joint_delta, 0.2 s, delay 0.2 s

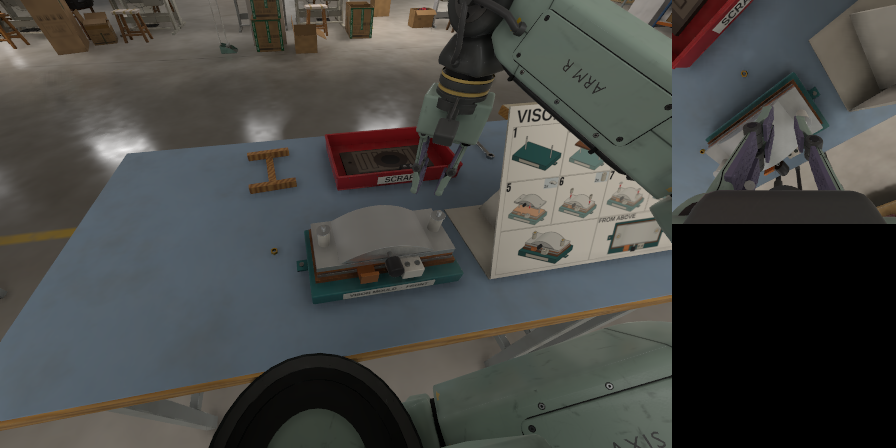R joints 95 111 -63 106 -60 108 -122, 555 -237 1003, 0 1 -100, -60 -80 0, 26. Torso joints 557. Base. Head -10 48. Camera 233 -14 1285, 66 -12 -74, -17 -98 0

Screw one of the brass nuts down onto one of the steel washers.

R371490411453447446509500 B500500500
